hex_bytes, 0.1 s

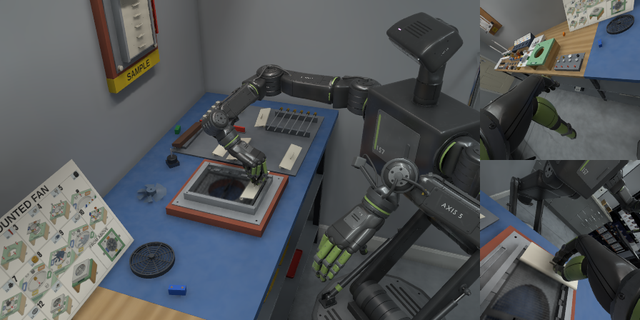R 23 843 1130, 8 99 -11, 93 -12 -36, 0, tips 15 40 124, 24 54 125, 6 54 125, -10 43 56, -22 41 51. L 189 711 665, 0 100 0, 91 0 41, 96, tips 15 12 123, 21 -106 124, 4 -106 125, -13 -107 122, -28 -104 102. Base. Camera 1744, -2 56 83, 100 3 0

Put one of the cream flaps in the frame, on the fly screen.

800800800800800800FFF800800800800800800800800800800800800800800800800800800800800800000800800800800800800800800800800800800800800800800800800
